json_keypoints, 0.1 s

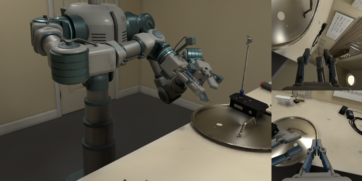R 520 9 146, 81 11 -57, 23 -96 15, 1. L 515 75 126, 75 -59 -31, 45 10 89, 44. Base. Camera 964 -670 414, -69 65 -33, 68 73 2
{"right": {"points": [422.2, -3.5, 214.0, 517.6, 19.1, 144.1, 522.3, -0.9, 147.2]}, "left": {"points": [425.0, 144.8, 162.9, 529.2, 77.7, 154.1, 500.6, 71.3, 97.3]}, "base": [0.0, 0.0, 0.000]}

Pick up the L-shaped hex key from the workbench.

{"right": {"points": [421.2, 1.7, 214.4, 514.4, 26.8, 142.3, 519.4, 7.6, 144.9]}, "left": {"points": [391.6, 180.7, 168.5, 490.8, 106.2, 162.5, 475.5, 118.2, 101.5]}}
